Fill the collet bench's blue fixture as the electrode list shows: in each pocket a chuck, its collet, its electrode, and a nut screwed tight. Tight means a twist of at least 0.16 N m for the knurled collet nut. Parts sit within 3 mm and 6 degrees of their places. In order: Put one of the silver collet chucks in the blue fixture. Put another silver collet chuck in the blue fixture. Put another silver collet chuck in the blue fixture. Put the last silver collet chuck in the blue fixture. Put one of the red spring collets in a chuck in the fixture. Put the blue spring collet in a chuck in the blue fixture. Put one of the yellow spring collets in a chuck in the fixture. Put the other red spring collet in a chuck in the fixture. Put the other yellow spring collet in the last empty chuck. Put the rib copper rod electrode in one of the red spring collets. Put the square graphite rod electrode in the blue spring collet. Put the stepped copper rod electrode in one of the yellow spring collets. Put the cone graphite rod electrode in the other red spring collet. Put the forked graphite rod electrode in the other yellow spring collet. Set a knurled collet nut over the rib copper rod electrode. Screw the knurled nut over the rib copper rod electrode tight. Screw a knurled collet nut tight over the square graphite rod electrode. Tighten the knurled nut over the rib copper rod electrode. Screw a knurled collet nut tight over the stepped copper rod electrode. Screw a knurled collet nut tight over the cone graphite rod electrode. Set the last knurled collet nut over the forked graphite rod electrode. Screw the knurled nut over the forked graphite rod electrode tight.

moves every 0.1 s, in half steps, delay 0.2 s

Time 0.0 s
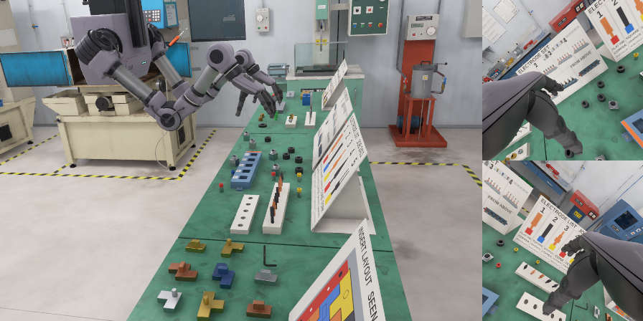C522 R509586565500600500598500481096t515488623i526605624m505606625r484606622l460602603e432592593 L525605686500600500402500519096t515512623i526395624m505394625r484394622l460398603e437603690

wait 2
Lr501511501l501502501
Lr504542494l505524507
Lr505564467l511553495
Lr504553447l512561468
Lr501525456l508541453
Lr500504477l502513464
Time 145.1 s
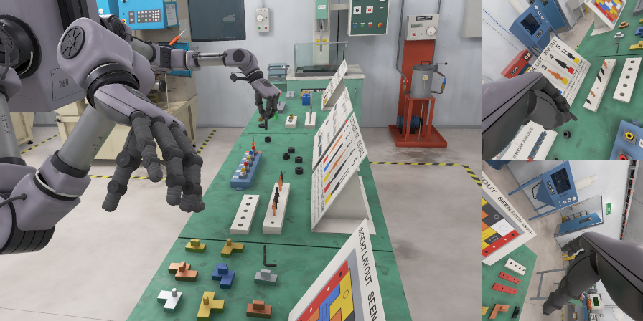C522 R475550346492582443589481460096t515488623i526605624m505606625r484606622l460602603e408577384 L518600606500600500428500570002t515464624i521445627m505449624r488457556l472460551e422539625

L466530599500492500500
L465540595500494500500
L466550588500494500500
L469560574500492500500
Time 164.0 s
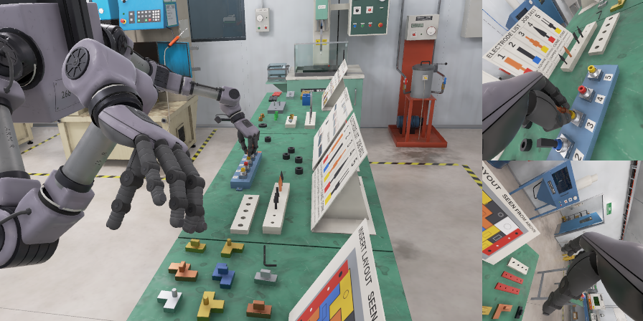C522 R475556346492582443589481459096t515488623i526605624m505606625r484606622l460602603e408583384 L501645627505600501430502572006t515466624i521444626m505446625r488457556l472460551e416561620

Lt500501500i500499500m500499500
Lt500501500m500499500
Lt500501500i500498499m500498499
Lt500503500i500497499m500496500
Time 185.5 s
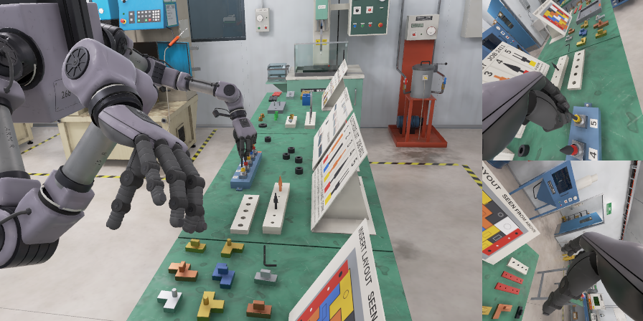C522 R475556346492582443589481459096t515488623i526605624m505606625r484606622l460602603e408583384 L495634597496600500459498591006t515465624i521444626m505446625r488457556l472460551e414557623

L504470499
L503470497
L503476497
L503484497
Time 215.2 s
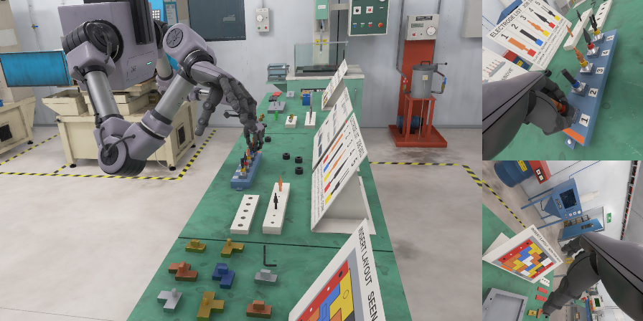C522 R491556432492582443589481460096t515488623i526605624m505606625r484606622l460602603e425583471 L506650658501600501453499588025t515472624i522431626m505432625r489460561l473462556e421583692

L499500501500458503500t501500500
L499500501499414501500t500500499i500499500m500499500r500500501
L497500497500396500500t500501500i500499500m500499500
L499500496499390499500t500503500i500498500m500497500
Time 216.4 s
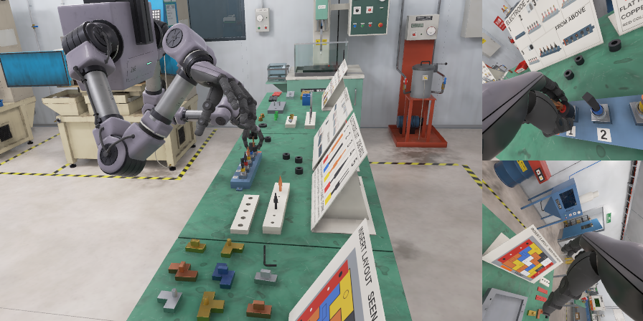C522 R491556432492582443589481460096t515488623i526605624m505606625r484606622l460602603e425583470 L506650658500600500410500456029t515474624i522430625m505429625r489460565l473462559e403603654

L499500501t501500500i500501500m500501500
L500500500500500500500t501493499i500505500m500502499r500500499l500500499
Lt501487497i499508499m500504498r500500497l500500497
L499500499500504500500t500492499i500504499m500503499
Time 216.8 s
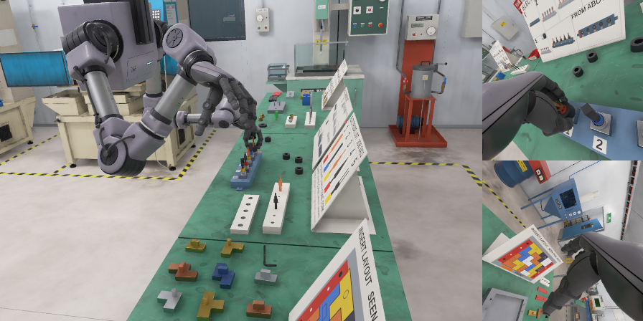C522 R491556432492582443589481460096t515488623i526605624m505606625r484606622l460602603e425583470 L506650658500600501415500447029t515475624i522431625m505431625r489460566l473462560e404604651

L500500500500522500500t500492498i500505499m500504499r500500497
L499500501500548500500t501491498i500506499r500500497l500500498
L499500504500578500500t501489497m500505498l500500498
L500500503499600501500t501488497i499507498r500500497l500500498
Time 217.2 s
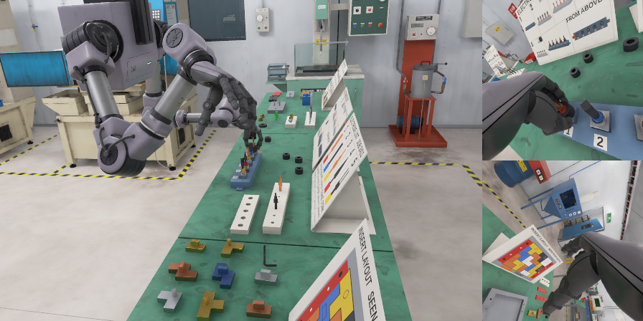C522 R491556432492582443590481460096t515488623i526605624m505606625r484606622l460602603e425583470 L506650658500600501407500463027t515473624i522431626m505432625r489460562l473462557e402602657

L499500501499608501500t501486496i499508498m500506498r500499497l500500498
L499500501497608500500t501485496i499509498m500506498l500499498
L499500501497608500500r500499498l500499498
L500500503499608501500m500507498r500499498l500499498
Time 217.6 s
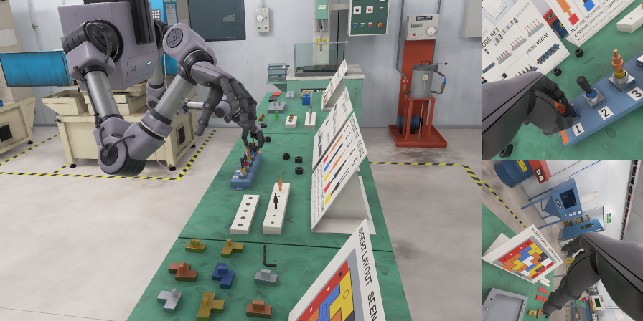C522 R491556432492582443589481460096t515488623i526605624m505606625r484606622l460602603e425583470 L506650658500600501408499538026t515473624i522432625m505432625r488459558l473462554e405589683

L500502503499608501500l500499498
L500500503497602500500t500489497i500506498m500505498
L499498501497564500500t500496499i500502499m500502499r500500501l500500501
L500500500499516501500t500501500i500499500m500499500
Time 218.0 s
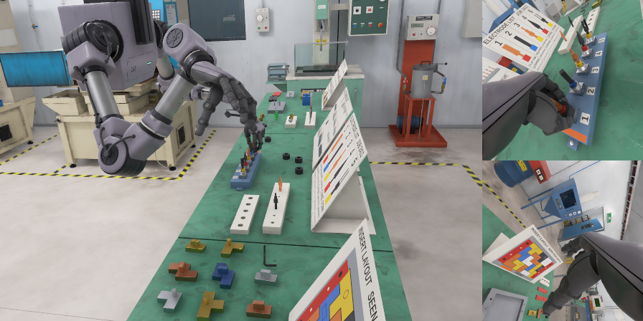C522 R491556432492582443589481460096t515488623i526605624m505606625r484606622l460602603e425583471 L506650658501600501461500592026t516472624i522432626m505432625r488458556l472461552e421583692

L499502501500458503500
L497502500501414501500t500501500i500499500m500499500
L496500499500396500500t500501500i500499500m500499500
L499500496499390499500t500503500i500498500m500497500
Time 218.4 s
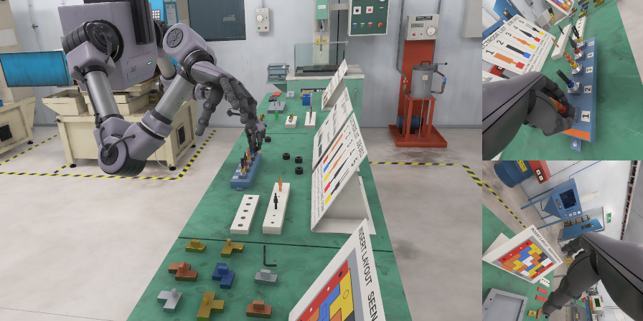C522 R491556432492582443590481460096t515488623i526605624m505606625r484606622l460602603e425583470 L506651659499600501442499582029t515474624i523429626m505430625r488458558l473461553e417583692

L501500499500392497500i500498500
L500500497501390499500
L500500497501388499500t500502500r500501503l500501503
L503498497503392497500t500499500i500503499m500501500r500502508l500502507
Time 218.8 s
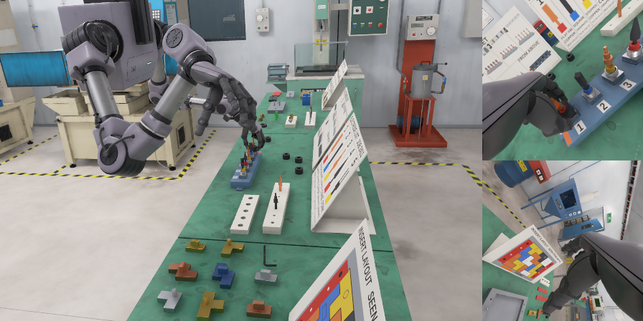C522 R491556432492582443590481460096t515488623i526605624m505606625r484606622l460602603e425583470 L506651658499600499401499515034t515477624i523427626m505427625r488458558l473461553e403593677

L503498497504410499500t500496500i499506499m500504500
L500500497503440500500i500505500
L500500500503488500500i500499500m500504500r500500502
L499502501503534500500t500502500m500505500
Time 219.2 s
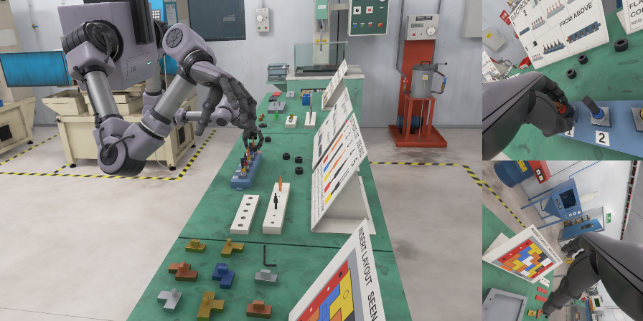C522 R491556432492582443589481460096t515488623i526605624m505606625r484606622l460602603e425583470 L506650657500600499412500453029t515474624i522430625m505430625r489460565l473463560e403603654

L499502504501572501500t500498500i500502500m500501500l500500499
L500500503499598501500t500491498i499506499m500504498r500499498l500500498
L499498501497608500500t501484496i499509498m500506497r500500497l500500497
L499498501499610499500t501484495i499508498m500507497
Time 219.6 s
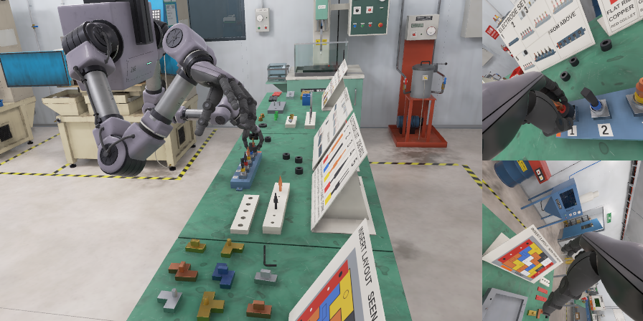C522 R491556432492582443590481460096t515488623i526605624m505606625r484606622l460602603e425583470 L506651658499600501400499498028t516474624i522431625m505432625r489460566l473463559e402597669

L500498503499610499500t501485496i499509498m500508497r500500497l500500497
L500498503499608501500r500500497
L500498503499608501500l500500498
L501498501499602501500t500489497i499507498m500506498
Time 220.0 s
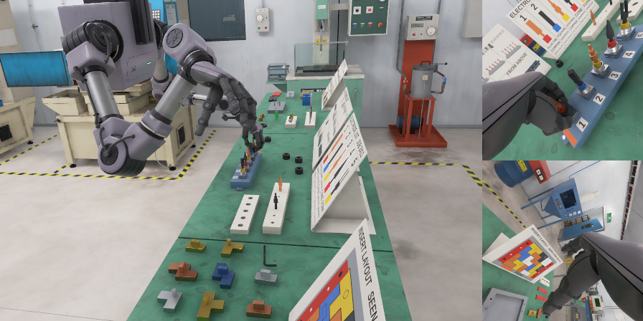C522 R491556432492582443589481460096t515488623i526605624m505606625r484606622l460602603e425583470 L506651658500600502430499571025t516472624i522431625m505432625r489460562l473463556e413584690

L500496500496566501500t500496499i500502499m500502499r500500501
L500498500496516501500t500501500i500499500m500499500l500500501
L499498501499458501500
L499500499501414501500i500499500m500499500
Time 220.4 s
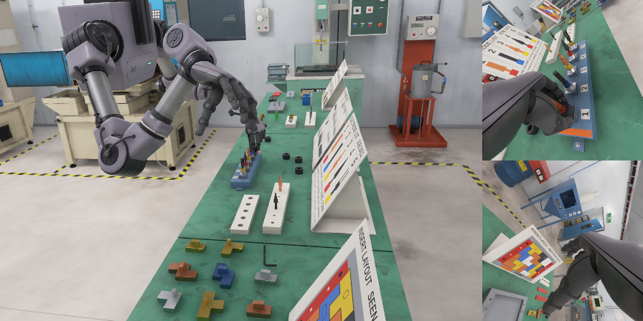C522 R492556432492582443589481460096t515488623i526605624m505606625r484606622l460602603e425583470 L506651658501600500469501595027t516473624i522431625m505431625r489460561l473463555e423583691

L497500497500396500500t500501500i500499500m500499500
L497500497500392500500t500502500i500498500m500499500
L500498497501390499500m500499500
L501500496501388499500
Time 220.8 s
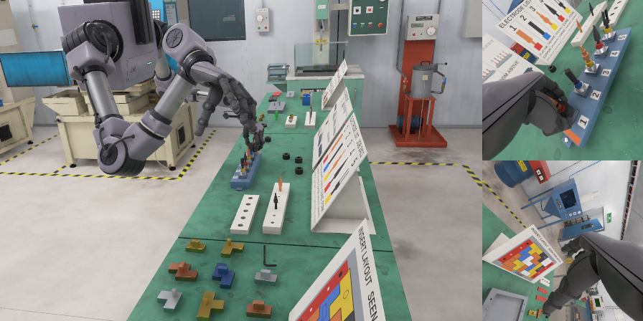C522 R491556432492582443590481460096t515488623i526605624m505606625r484606622l460602603e424583470 L506651658499600500415499553031t515474624i523428625m505429625r489460562l473463556e409586688

L500500497501390499500t500501500
L501500499503390497500t500500501i500501500m500501500r500500504l500500504
L503498497503410497500t499497500i500504500m500504500
L501500496503436500500
